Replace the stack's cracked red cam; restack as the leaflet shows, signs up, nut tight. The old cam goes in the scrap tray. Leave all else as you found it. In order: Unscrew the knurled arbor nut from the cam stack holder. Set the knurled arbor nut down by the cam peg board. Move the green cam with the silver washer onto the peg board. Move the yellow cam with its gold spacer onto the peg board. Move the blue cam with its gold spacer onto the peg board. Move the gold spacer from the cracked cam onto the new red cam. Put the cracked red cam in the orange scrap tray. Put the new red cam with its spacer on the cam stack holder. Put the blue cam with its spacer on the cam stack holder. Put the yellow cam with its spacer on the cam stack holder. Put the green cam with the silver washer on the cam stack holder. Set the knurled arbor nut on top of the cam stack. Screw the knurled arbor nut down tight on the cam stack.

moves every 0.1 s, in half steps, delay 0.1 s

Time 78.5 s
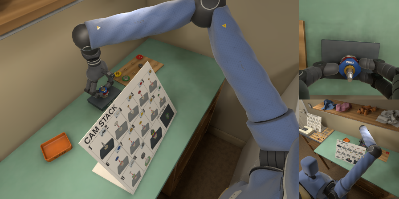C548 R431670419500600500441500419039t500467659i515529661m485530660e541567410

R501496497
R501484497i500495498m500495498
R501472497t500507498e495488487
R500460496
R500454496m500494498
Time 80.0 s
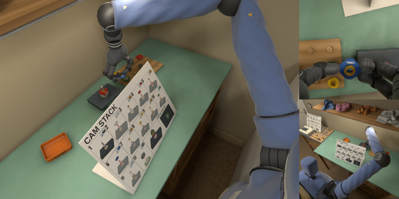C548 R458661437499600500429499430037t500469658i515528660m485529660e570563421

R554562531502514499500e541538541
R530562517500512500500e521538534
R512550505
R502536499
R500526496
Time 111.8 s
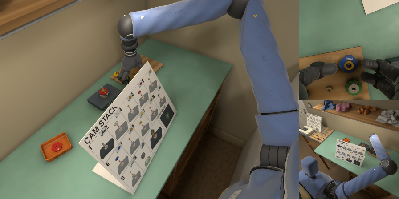C548 R468678443500600500422500437047t500464659i515534660m485534660e576569427

R502508499
hold
hold
hold
hold
Rt500503500i500496500m500496500
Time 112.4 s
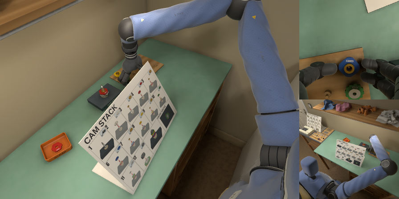C548 R468680443500600500422500437047t500464659i515534660m485534660e576570428

Rt500504500
Ri500495500m500495500
Rt500505500i500495500m500495500
Rt500505500i500495500m500495500
Rt500505500i500495500m500495500
Rt500499500i500499500m500499500
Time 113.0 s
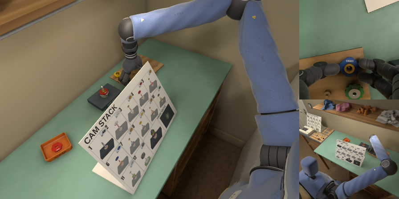C548 R468680443500600500422500437035t500470659i515528661m485528661e576570428

Rt500501499i500498499m500498499
Rt500503498i500497498m500496498
Rt500505497i500496498m500496498
R501494497
R501480497t500507497i500495498m500495498
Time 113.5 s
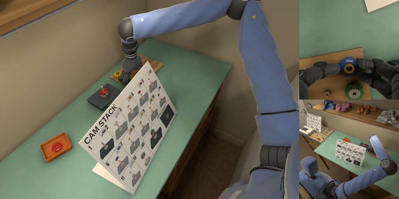C548 R468680443500600500422500437035t500469659i515527660m485527660e576570428

R498460497
R488434491500496500500
R475418480500490500500e475462464
R450418464500486500500e450460452
R426428450500486500500e427466447
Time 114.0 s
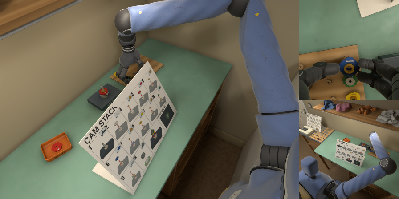C548 R464665441500600500425500434035t500470659i515527660m485527660e572562420

R408446439502484499500
R402462436502484499500
R403478433500484500500
R410488438500484500500e414504454
R428498449501486502500e431506463
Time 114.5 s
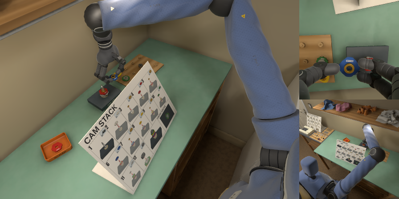C548 R440655425501600500436500423035t500470659i515527660m485527660e548558406

R449506462501490502500e451510479
R475508480e474512494
R492506493
hold
hold
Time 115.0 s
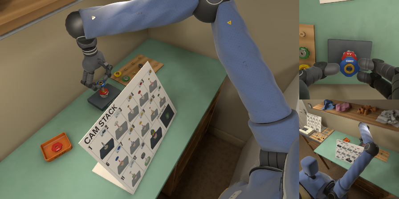C548 R430657419500600500440500420035t500470659i515527660m485527660e541559403

hold
R501500497500498500500
R501504497
R501506497
R501506497
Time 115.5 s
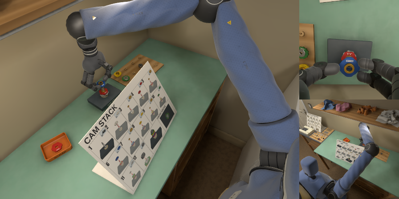C548 R430658419500600500441500419035t500470659i515527660m485527660e542559403

R503512496
R503516496
R501514497
R501510497
R501508497
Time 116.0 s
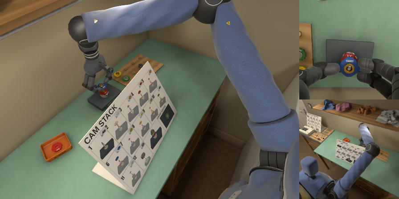C548 R431662419500600500441500419035t500470659i515527660m485527660e542561405

R501510497
R501518497
R501524497
R501518497
R501508497
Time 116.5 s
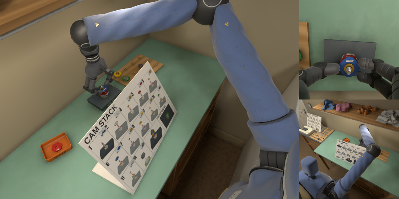C548 R431667419500600500441500419035t500470659i515527660m485527660e541564408

R501500497
hold
R501498497
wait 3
R501498497t500503499i500497499m500497499
R501500497t500501500i500499500m500499500
Rt500498500i500502500m500502500
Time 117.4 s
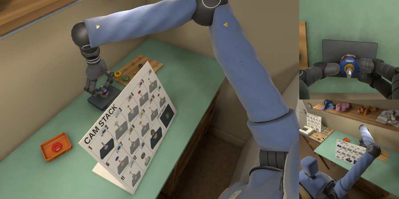C548 R431668419500600500441500419035t500469659i515527660m485527660e541564408

Rt500497500i500503500m500503500
Rt500495500i500505500m500505500
R501494497i500506500m500506500
R501478497
R501460497e497484483
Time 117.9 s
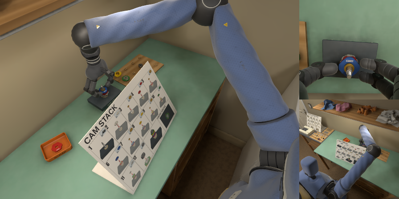C548 R431666419500600500441500419046t500465659i515533660m485533661e542564408

R500446496e497480479
R501446502500502500500e497482479
R508460526500504500500
R513478552500508500500
R521492582500512500500
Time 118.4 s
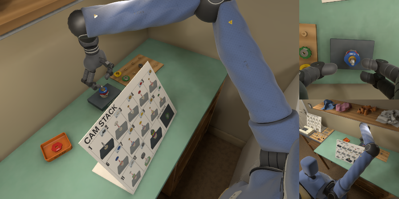C548 R432656425500600500438500421047t500464659i515534660m485534661e543559404

R528504606500516500500
R530516614500516500500e499528526
R531528611502516499500e494532526
R527542600502516499500e494540533
R524556587503516501500
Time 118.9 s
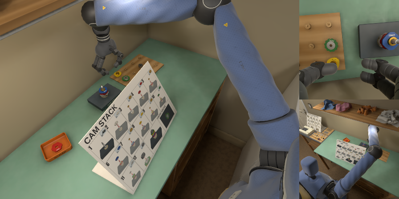C548 R439662454500600499428499431047t500464659i515534660m485534661e544566412

R517566559503514501500
R510564531503510501500
R503548510502506499500
R502532499
R499522494
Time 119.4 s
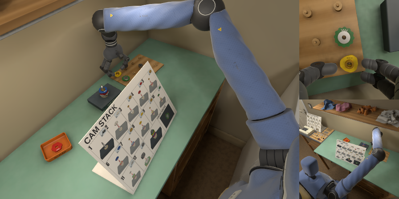C548 R442677463500600499422500437047t500464659i515534660m485534661e545575419

R500516496
R501508497
hold
hold
hold
Rt500504500i500496500m500496500
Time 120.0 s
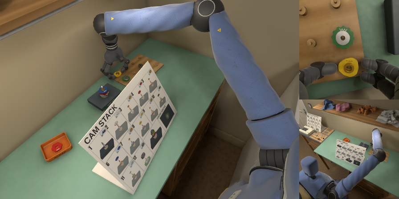C548 R442680463500600499422500437047t500464659i515534660m485534661e545577421

hold
Ri500495500
Rt500506500i500495500m500494500
Ri500495500
Ri500495500m500494500
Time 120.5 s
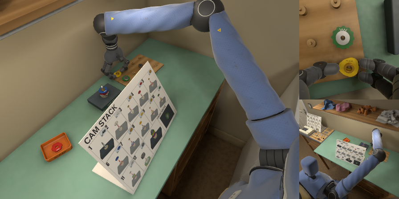C548 R442680463500600499422500437035t500470659i515528661m485529661e545577421

Rt500499499i500499499m500499499
Rt500502498i500498498m500497498
Rt500504497i500496498m500496498
Rt500506497m500496498
R501488497i500495498m500495498
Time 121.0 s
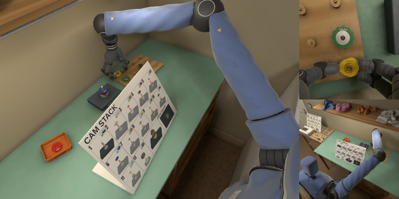C548 R442680463500600499422500437035t500470659i515527660m485528660e545577421

R499470498
R498446492503498501500i500495498e490478478
R494424478503494501500e489466467
R490416453500488500500e486460459
R480422424499486498500
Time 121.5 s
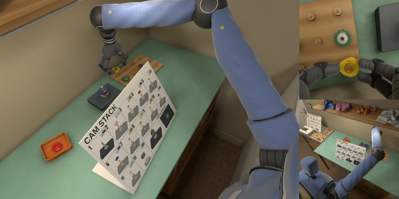C548 R441665458499600500425500433035t500470659i515527660m485528660e545569414

R474438402499486498500
R471452388500484500500
R473470387500484500500e489476469
R472482385500484500500e483480470
R475496399499486498500e482492480
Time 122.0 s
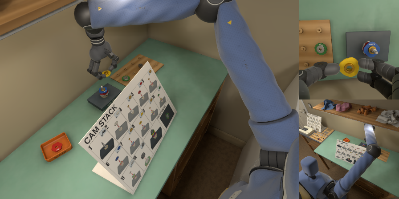C548 R433655430500600501436501423035t500470659i515527660m485528660e543559404

R482504423497488499500e485500490
R489508451498492501500
R494508478498496501500
hold
hold
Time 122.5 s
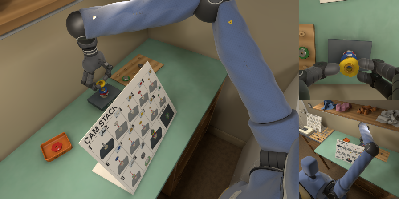C548 R430657419500600500441500420035t500470659i515527660m485528660e542559403

hold
R501500497
R501504497
R502506499
R501508497
R503512496
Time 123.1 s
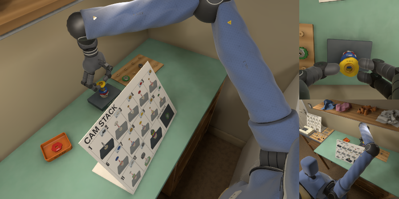C548 R430658419500600500441500420035t500470659i515527660m485528660e542560404

R503516496
R501514497
R501510497
R501508497
R501510497
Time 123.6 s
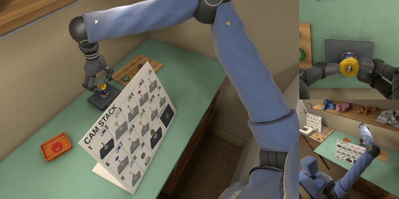C548 R431662419500600500441500420035t500470659i515527660m485528660e542562406

R501510497
R501506497
R501502497
R501504497
hold
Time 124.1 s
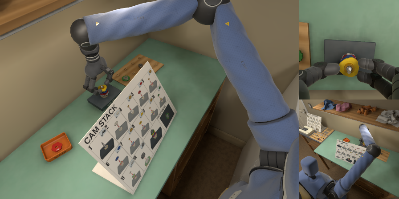C548 R431665419500600500441500420035t500470659i515527660m485528660e542563407

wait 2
R501498497t500505498i500496499m500496499
Rt500502500i500499500m500499500
Rt500499500i500501500m500501500
R501498497t500497500i500502500m500502500
Rt500496500i500504500m500504500
R501496497t500495500i500506500m500506500
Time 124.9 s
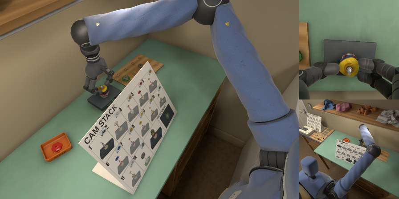C548 R431665419500600500441500420038t500468659i515528660m485529660e542563407

R501484497
R501468497
R501458497
R503458501e495482480
R514466517500504500500
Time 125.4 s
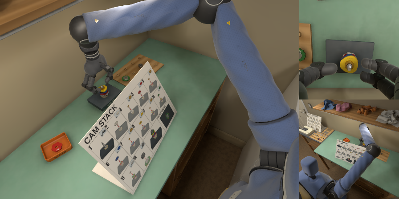C548 R431659419500600500441500420047t500464659i515534660m485534660e543560404

R530478541500510500500
R549492566500514500500
R561504583500514500500
R566516589502514499500e543516540
R565528587502516499500e540520539
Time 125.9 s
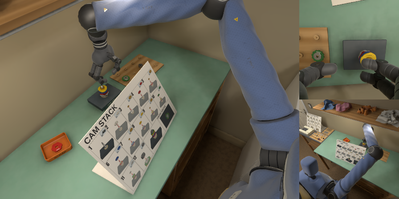C548 R442657435499600500433499426047t500464659i515534660m485534660e553561412

R558544578502516499500e534530545
R548558565500516500500e528540549
R532564544502514499500e516540541
R519562521502510499500e507538533
R506546503e499530523
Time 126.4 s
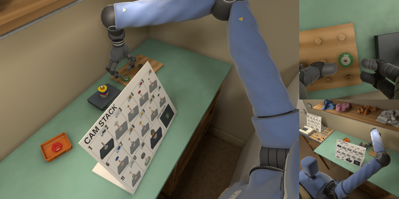C548 R454672453500600500423500436047t500464659i515534660m485534660e561569422

R502532499e497522515
R501522497
R501516497500502500500
R501508497
hold
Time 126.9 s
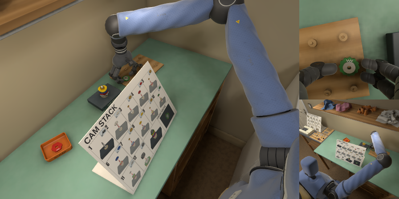C548 R455680453500600500422500437047t500464659i515534660m485534660e561572425

hold
hold
R499494498t500504500i500495500m500496500
hold
Ri500495500m500495500
Rt500506500i500495500m500495500
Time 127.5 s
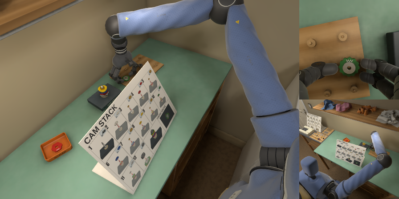C548 R455680453500600500422500437041t500467659i515530660m485531660e561572425

Ri500495500m500495500
Ri500495500m500495500
Rt500499499i500499499m500499499
R500494496t500502498i500498498m500497498
R500482496t500504497i500496498m500496498
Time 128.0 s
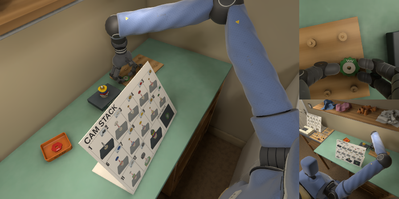C548 R455679453500600500422500437035t500469659i515527661m485528661e561572425

R498462497t500506497m500496498
R494438490501496502500i500495499
R485420478500490500500m500495498e485466465
R470420455500488500500t500506498i500495498e467462454
R453426433502486499500
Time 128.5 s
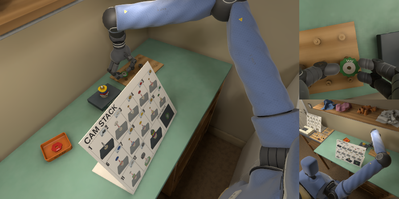C548 R453666450499600500425499434035t500470658i515527661m485528660e559564418

R442444418502484499500
R437458409500484500500
R436476407499484498500e440488456
R439488413499484498500e444494458
R450500427500486500500e455502473
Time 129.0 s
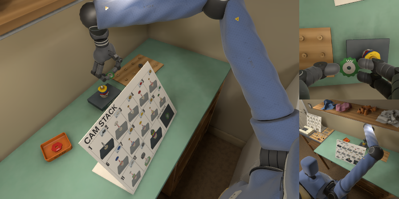C548 R437655428500600500435501424035t500470659i515527660m485528660e545558405

R466508448498490501500e470508487
R483508475498494501500e485510497
R495504491
hold
hold
